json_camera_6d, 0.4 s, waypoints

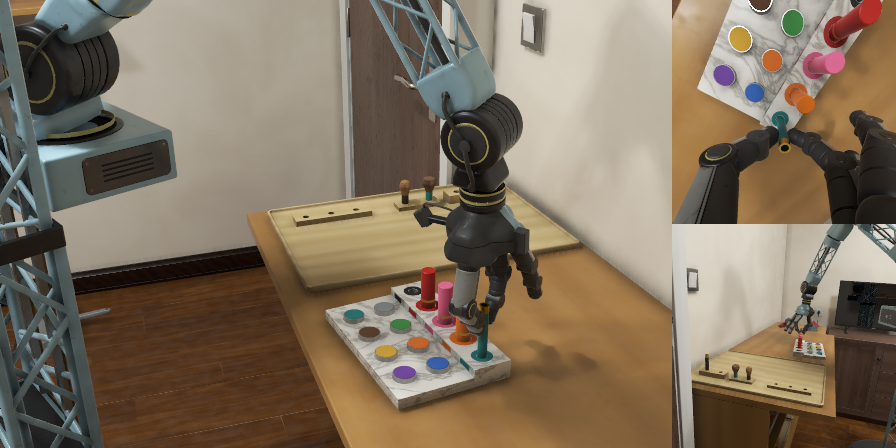R 209 128 1145, 9 88 47, 62 -42 67, 9, tips 0 -18 175, 30 94 177, 0 14 177, -30 99 175. Camera 690, -4 -91 -41
{"arm": {"position": [0.209, 0.128, 1.145], "rotation": [-0.781, -0.227, 0.582, 0.617, -0.419, 0.666], "gripper": 0.009, "thumb": [0.000, -0.018, 0.175], "index": [0.030, 0.094, 0.177], "middle": [0.000, 0.014, 0.177], "ring": [-0.030, 0.099, 0.175]}}

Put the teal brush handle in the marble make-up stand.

{"arm": {"position": [0.209, 0.142, 1.152], "rotation": [-0.781, -0.216, 0.586, 0.616, -0.425, 0.664], "gripper": 0.000, "thumb": [0.000, -0.010, 0.172], "index": [0.030, 0.094, 0.177], "middle": [0.000, 0.001, 0.172], "ring": [-0.030, 0.099, 0.175]}}
